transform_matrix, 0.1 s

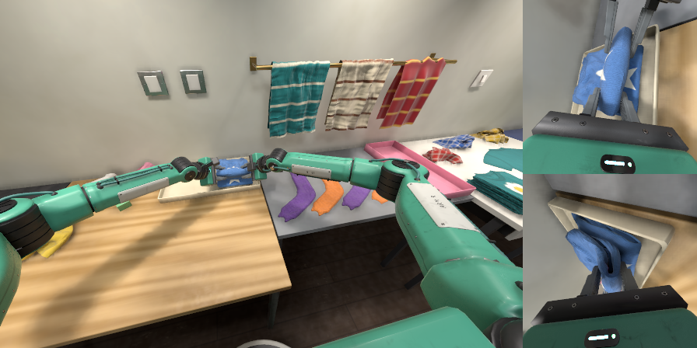R 777 -72 848, 56 57 -61, -74 2 -67, 36. L 784 25 849, 54 -58 -60, -74 1 -67, 36. Base. Head -12 38. Camera 141 -18 1343, 76 -16 -62, -21 -98 0
right matrix: 0.370 -0.743 0.558 0.777 -0.823 0.016 0.567 -0.072 -0.430 -0.669 -0.606 0.848; gripper: 0.036
left matrix: -0.395 -0.740 0.544 0.784 -0.812 0.005 -0.583 0.025 0.429 -0.672 -0.603 0.849; gripper: 0.036
base: 0.000 0.000 0.000
head: -0.208 0.670

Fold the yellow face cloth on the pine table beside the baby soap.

right matrix: 0.369 -0.744 0.557 0.771 -0.824 0.015 0.566 -0.078 -0.430 -0.668 -0.608 0.855
left matrix: -0.396 -0.740 0.544 0.779 -0.812 0.006 -0.583 0.031 0.429 -0.672 -0.603 0.857; gripper: 0.039
